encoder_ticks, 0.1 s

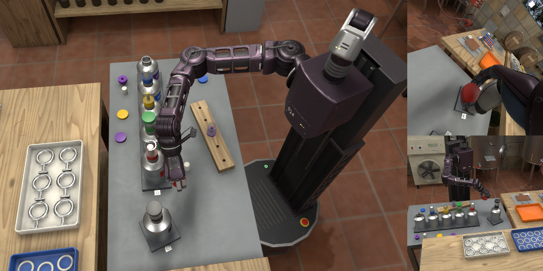R joints 82 34 -87 86 100 -55 -28, 537 -28 226, 0 0 -100, 27 96 0, 42, tips 13 10 105, 20 63 105, 6 65 105, -8 35 48, -18 34 43. Torso joints 701. Base. Camera 715 400 1250, -27 -45 -85, -88 47 4
2979,2438,1063,3029,3183,1427,1727,42,13,10,105,20,63,105,6,65,105,-8,35,48,-18,34,43,701,0,0,2048

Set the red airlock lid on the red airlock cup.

3025,2500,1073,3041,3209,1396,1751,27,15,26,103,19,54,103,5,57,103,-8,35,47,-18,35,43,700,0,0,2048
